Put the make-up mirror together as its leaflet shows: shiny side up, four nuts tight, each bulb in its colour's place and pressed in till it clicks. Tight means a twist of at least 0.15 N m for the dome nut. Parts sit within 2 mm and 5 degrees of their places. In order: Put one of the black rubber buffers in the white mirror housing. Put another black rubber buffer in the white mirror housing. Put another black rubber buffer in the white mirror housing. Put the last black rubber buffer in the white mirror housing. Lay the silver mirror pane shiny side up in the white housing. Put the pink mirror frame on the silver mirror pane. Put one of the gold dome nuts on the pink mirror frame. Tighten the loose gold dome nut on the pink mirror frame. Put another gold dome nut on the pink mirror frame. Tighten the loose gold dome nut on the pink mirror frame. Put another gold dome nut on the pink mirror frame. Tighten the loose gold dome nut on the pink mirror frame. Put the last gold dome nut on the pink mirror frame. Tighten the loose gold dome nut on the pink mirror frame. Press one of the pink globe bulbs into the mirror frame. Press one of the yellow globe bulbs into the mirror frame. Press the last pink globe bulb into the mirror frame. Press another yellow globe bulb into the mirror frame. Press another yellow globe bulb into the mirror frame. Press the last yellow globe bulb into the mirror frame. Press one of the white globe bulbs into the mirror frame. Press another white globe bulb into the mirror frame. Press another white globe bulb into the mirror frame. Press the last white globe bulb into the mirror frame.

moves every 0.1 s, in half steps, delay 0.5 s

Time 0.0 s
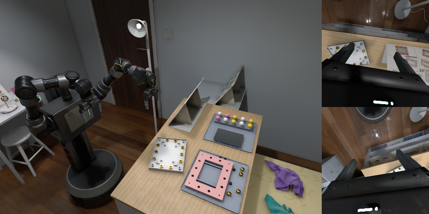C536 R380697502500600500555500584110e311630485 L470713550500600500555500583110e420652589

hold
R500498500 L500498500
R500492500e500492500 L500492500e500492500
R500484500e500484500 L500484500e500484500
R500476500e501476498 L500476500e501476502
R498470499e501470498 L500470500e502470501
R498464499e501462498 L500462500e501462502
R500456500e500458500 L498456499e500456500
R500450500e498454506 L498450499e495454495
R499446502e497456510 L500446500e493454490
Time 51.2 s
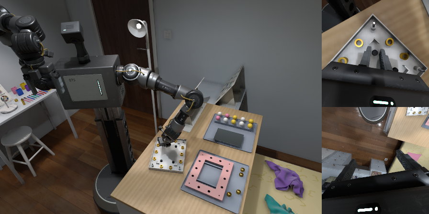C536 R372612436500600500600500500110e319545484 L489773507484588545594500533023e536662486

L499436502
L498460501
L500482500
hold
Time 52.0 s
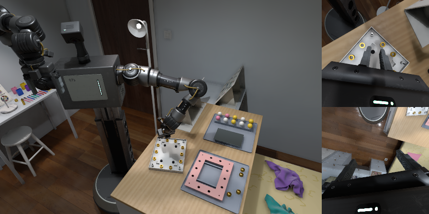C536 R372612437500600500600500500110e319545484 L489753508484588545594500533024e541651494

B500500462
R496500499 L497498497 B500500448
B500500444
R494500500 B500500450
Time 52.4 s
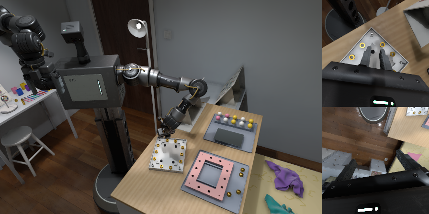C536 R372612436500600500600500500110e319545484 L489753507484588545594500533024e541651494

B500500464
B500500483
R508500500 L505502504
R506500500
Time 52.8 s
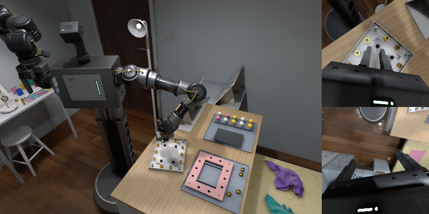C536 R361612439500600500599500488110e313545493 L486753495489588547598500522024e534651473

hold
hold
hold
hold
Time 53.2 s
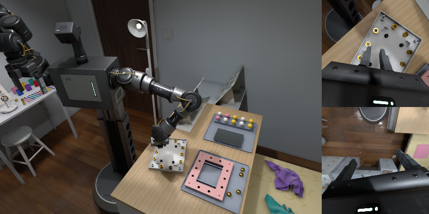C536 R352612441500600500598500480110e311545498 L481753487494588548599500513024e530651463

L500500500
hold
hold
hold
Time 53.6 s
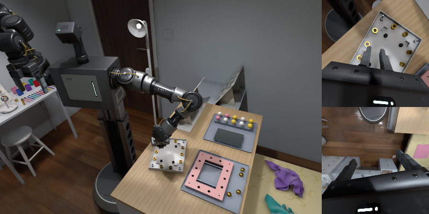C536 R353612441500600500598500480110e311545498 L482753487494588548599500513024e530651464

L522494504502496494540
L547490509505490489540
L575486515509486482540
L593482516510484478540
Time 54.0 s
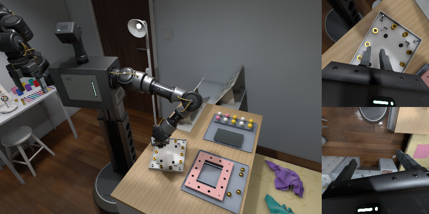C536 R353612441500600500598500480110e311545498 L482753487494588548599500513024e530651464

L603478517510482474540
L605478518510480472540
L605478519508480471532
L607478520508482471500
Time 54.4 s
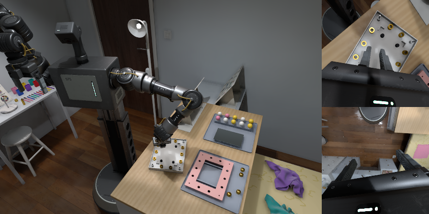C536 R353612441500600500598500480110e311545498 L487752488495587549599496517030e532649466

L605478519508484471500
L605478518508484471500
L607478518507482469500
L607478518505484468500
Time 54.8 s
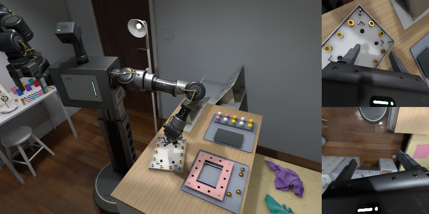C536 R353612441500600500598500480110e311545498 L507748491503583555593478528088e535643475

L607478518505484468500
L605478518505486468500
L605478518505486468500
L605478518503486468500
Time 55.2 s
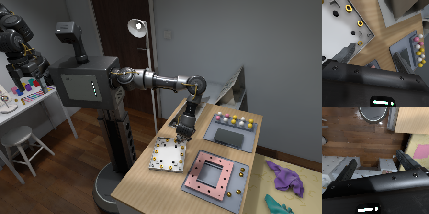C536 R353612441500600500598500480110e311545498 L532742496513578561581456539105e538638482

L607478518501486467500
L608478516501488467500
L604478515501490467500
L596480515502490470500
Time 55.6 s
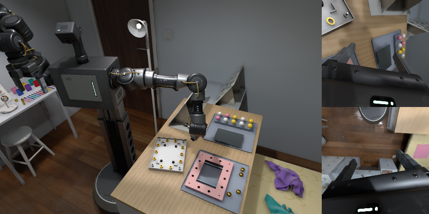C536 R353612441500600500598500480110e311545498 L554738500522571566563438546105e538637484

L578484512501492475500
L555490505499496481500
L530494502
hold
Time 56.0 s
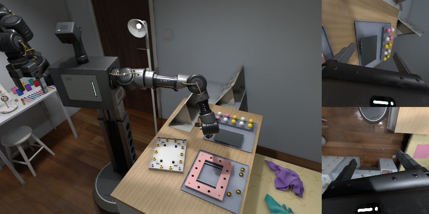C536 R353612441500600500598500480110e311545498 L577733503530565570542425551105e537639482

hold
hold
hold
R500510500e500510500 L500510500e500512500
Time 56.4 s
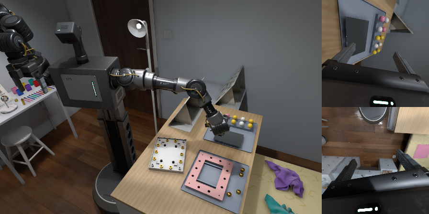C536 R353612441500600500598500480110e311545498 L591730505536559572527419553105e536642479

R500526500e500526500 L500528500e500528500
R500544500e499540498 L498544499e499544498
R500552500e495544496 L498550499e497550495
R498550499e495544496 L500548500e498548493
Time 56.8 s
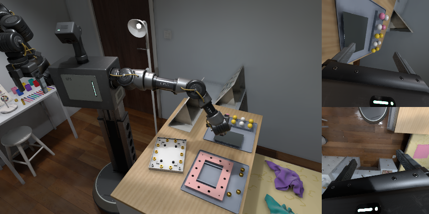C536 R353612441500600500598500480110e311545498 L592730505537559572527419553105e537642479

R498544501e498544499 L500544500e499544498
R499530502e507542506 L498532499e502536507
R499514502e509526507 L499514502e502520507
hold
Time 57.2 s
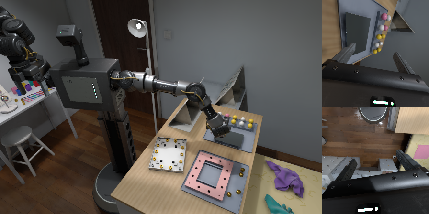C536 R353617441500600500598500480110e311549498 L592735506537559572527419553105e536647478

hold
hold
hold
L504514509501500498500
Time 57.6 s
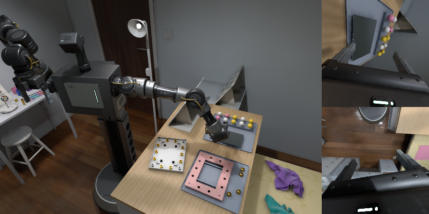C536 R353626441500600500598500480110e310559498 L591744505537559572527419553105e536657478

L509532519502500499500
L515546527
L514552525502502499500
L510548517
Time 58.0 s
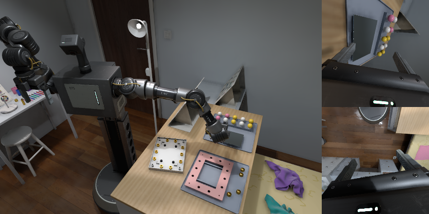C536 R353627441500600500598500480110e311559498 L592745505537559572527419552105e536657479

L504542509
L505530512
L506522516
L508516517
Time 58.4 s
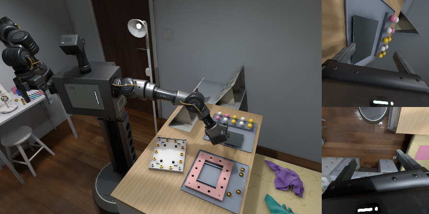C536 R353627441500600500598500480110e311560498 L594752510537558573526418551105e534665474

L506512514
L507510512
L507508510
L505504510502500501500
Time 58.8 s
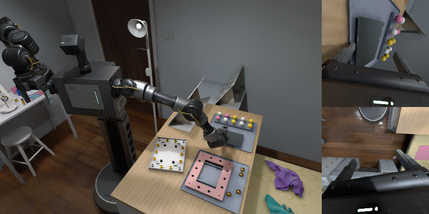C536 R353627441500600500598500480110e311560498 L595760512538557573526418551105e532673472

L504500509504500499500
L503496505505500495500
R500500500 L499492502507500496500
L500486500510500495500e494518498
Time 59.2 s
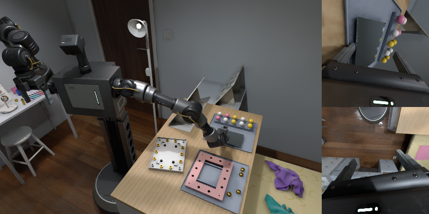C536 R353627441500600500598500480110e311560498 L597762515538557573526418551105e531676473

L499480502512500493500
L502476509515500492500
L506474514517500492500
L510476522517500490500
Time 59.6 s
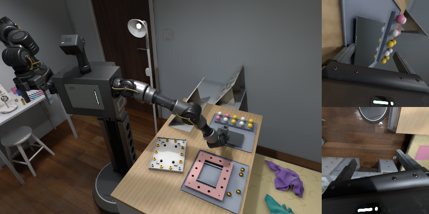C536 R353627441500600500598500480110e311560498 L598762517539554575525416548105e530678472

L513480527517500490500
L515484529512500493500
L515490529509500496500
L514492531
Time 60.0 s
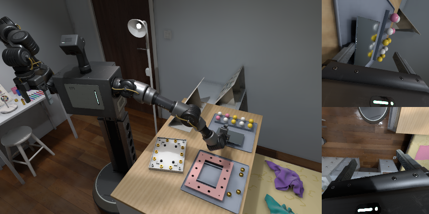C536 R353627441500600500598500480110e311559498 L598758518541545579521411540105e528682472

L514498531
L516496532
L515500529e497520526
L512498522e498514520
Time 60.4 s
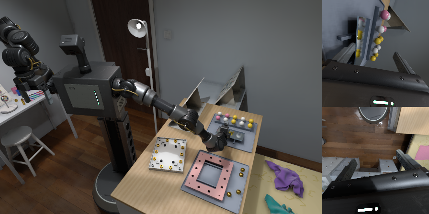C536 R353627441500600500598500480110e311559498 L601754523543535583516406531105e526690474

L506500516498500499487e502502513
L504502509496500501500e509486505
L501504504493500502474
L500506500493500504500
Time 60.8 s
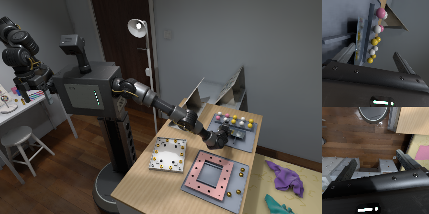C536 R353627441500600500598500480110e311559498 L604754529543533584516406529105e525693478

L501506498493500504476
L498506499492500506500
L498508499490500505487
L499506498491500504500
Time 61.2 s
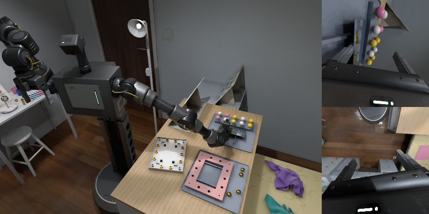C536 R353627441500600500598500480110e311559498 L606754532543535583516406531105e526693480

L499506498493500504487
L499504498493500504500
L497506497491500504486
L497506497491500504500
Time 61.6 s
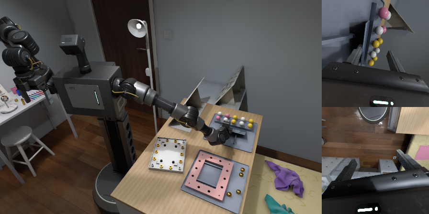C536 R353627441500600500598500480110e311559498 L606756532542541581519409537060e529687480

L499504498493500504487
L499504498493500504500
L497504497493500504485
L496506493
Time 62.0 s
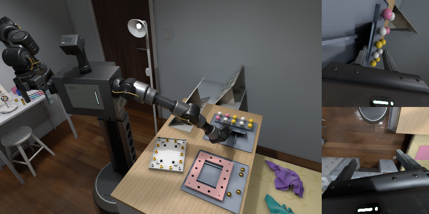C536 R353627441500600500598500480110e311559498 L605758532540547578522412542035e531682480

L496508493
L497504495
L497502497
hold
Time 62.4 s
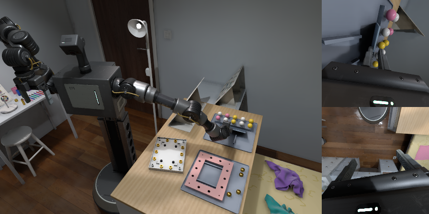C536 R353627441500600500598500480110e311559498 L605759531539553575524415547009e533679481

hold
hold
hold
hold
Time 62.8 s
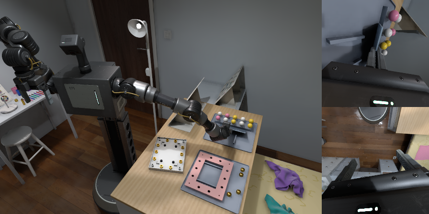C536 R353627441500600500598500480110e311559498 L604760530539554575525416548003e532679481

hold
L498482499
L499462498
L499436498
L497422497
L497414497
L495420495
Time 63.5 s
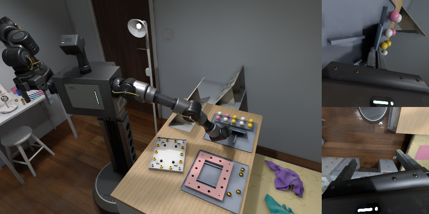C536 R353627441500600500598500480110e311560498 L604760530539554575525416548003e533678481

L497436497
L501456498
L501478498
L500490500
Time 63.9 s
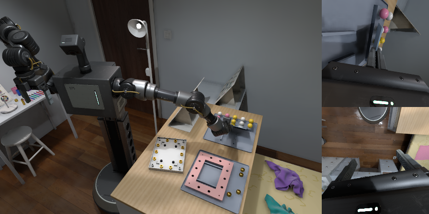C536 R353627441500600500598500480110e311559498 L604745529539555574525416548003e537660482

hold
hold
hold
hold
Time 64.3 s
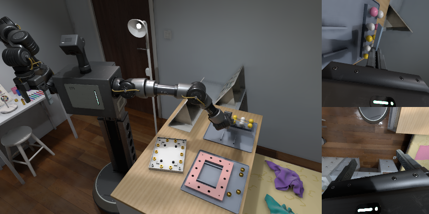C536 R353627441500600500598500480110e311559498 L604735528538555574525416549003e538650484

hold
L498496501
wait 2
L500498500
hold
B500500505
L498498499501500498500 B500500519
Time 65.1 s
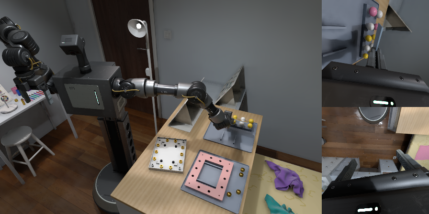C536 R353627441500600500598500480110e311559498 L603735528538555575525416548003e538650484

L499498502 B500500538
L500498506 B500500552
R503498503 L502500507 B500500556
B500500548
R498500499 B500500533
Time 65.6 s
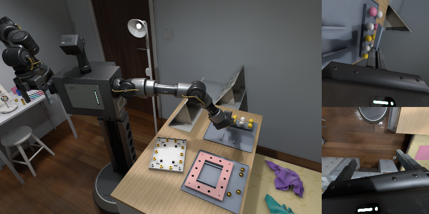C536 R354627441500600500598500481110e311559497 L603735530538554575525416549003e539650487

hold
L496494493
hold
hold
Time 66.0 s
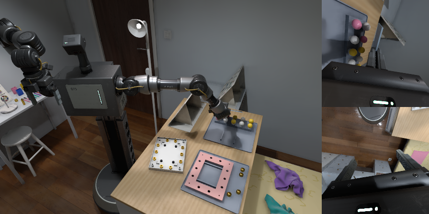C536 R368627437500600500600500495110e318559486 L602735563527555579517416552003e544650511

R499500502
hold
hold
hold
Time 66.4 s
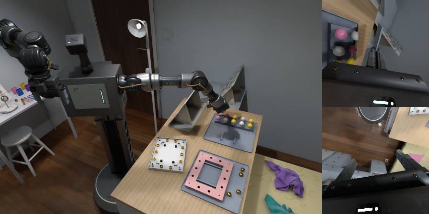C536 R371627436500600500600500499110e319559485 L600735570524555580515416552003e544650515

L495474488502506513500
L490450478504514530500
L485428465503522549500
L477420456503530561500
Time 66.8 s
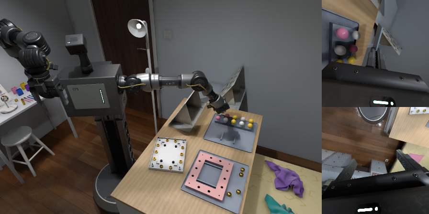C536 R371627437500600500600500499110e319560485 L600736570524555580515416552003e544650514

L474422451504536568500
L472432446501538571500e489434480
L470446444498540574500e489442466
L468456443498542574500e487450457
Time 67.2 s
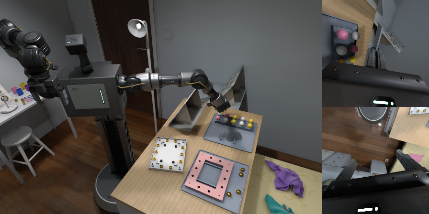C536 R371627437500600500600500499110e319559485 L599729567521557580531419549003e544641516

L464468444494546573500e487456465
L460474445492548573500e488464468
L458482444488548571500e489470474
L458486444486548571500e489476474
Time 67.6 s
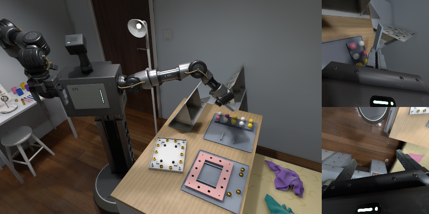C536 R371627437500600500600500499110e319559485 L594714557511564576577446535003e542627514

L453492445483550568500e488472476
L451496445481552567500
L449496444477552566500
L447496445476552564500
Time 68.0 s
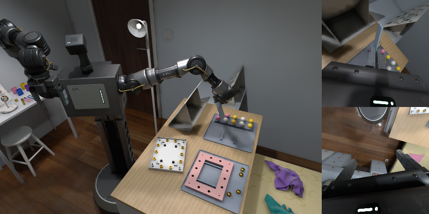C536 R371627437500600500600500499110e319560485 L586708545499571571600496506003e539620508

L444496447474554561500
L440498448470556560500
L439498445468556560500
L438498447467554557500
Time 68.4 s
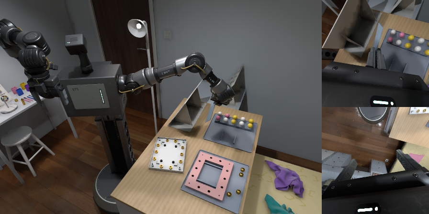C536 R371627437500600500600500499110e319559485 L578706535489575565589537473003e538615504

L436498446464554554500
L434498446460556553500
L430498447458558552500
L427500448457558550500
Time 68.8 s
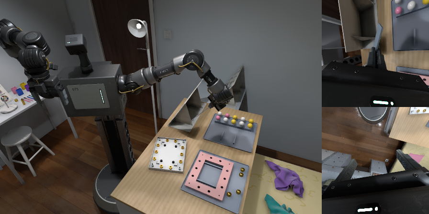C536 R371627437500600500600500499110e319560485 L565706523477580556541560431003e534608500

L426504448455556548500
L424508447454556545500
L423512449452556543500
L421518448449556542500
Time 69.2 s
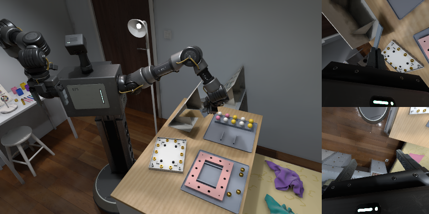C536 R371627437500600500600500499110e319560485 L552706512466582546487544411003e531603500

L419528450447556539500
L418538452446554535500
L416548451445552532500
L418558452446550530500
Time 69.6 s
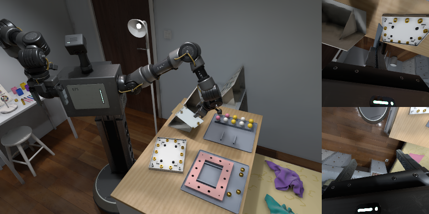C536 R371627437500600500600500499110e319560485 L537708501456582536442504419003e530600503

L424572460449548527500
L431582466452542522500
L437588472462532516500
L446584478472522511500
